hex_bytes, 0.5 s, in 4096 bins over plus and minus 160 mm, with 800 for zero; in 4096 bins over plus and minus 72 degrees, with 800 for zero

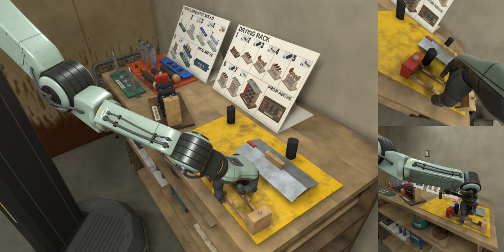R 69 615 486, -1 100 0, 88 0 47, 41, tips 19 15 148, 20 98 150, 8 52 90, -14 48 80. Base. Camera 656, -6 61 79, 100 9 0

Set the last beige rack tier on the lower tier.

7FE7FF89B800800800ABF8008328008037E1800800800800800800800800800800
